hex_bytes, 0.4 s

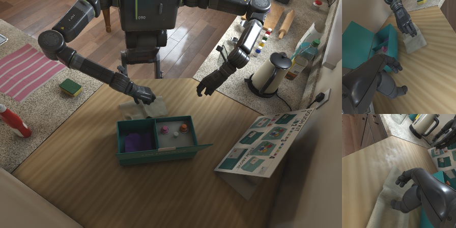R -23 948 654, 3 100 1, 96 -3 27, 44, tips 15 17 124, 24 76 125, 7 76 125, -10 40 66, -21 39 60. L 273 846 668, 0 100 0, 87 0 50, 44, tips 15 -17 124, 24 -76 126, 6 -76 125, -10 -40 66, -22 -39 59. Base. Camera 988, 10 85 52, 99 -12 0

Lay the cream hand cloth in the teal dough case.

7488198037F98057BA8808008008008008008008008008008008008008008008008008008008008008008C2800800800800800800800800800800800800800800800800800800
